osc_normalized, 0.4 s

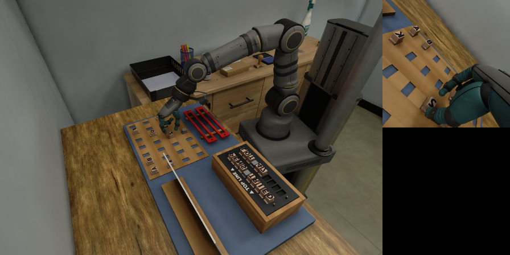R 527 41 57, 0 0 -100, 98 20 0, 10, tips 19 20 105, 17 58 106, 5 28 69. Base. Camera 601 609 550, -19 -73 -65, -96 27 -1

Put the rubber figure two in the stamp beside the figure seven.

[-0.001, 0.004, -0.107, 0.011, -0.007, -0.014, 0.74, 0.000, 0.000, 0.000, 0.000, 0.000, 0.000, 0.000, 0.000, 0.000, 0.000, 0.000, 0.000]
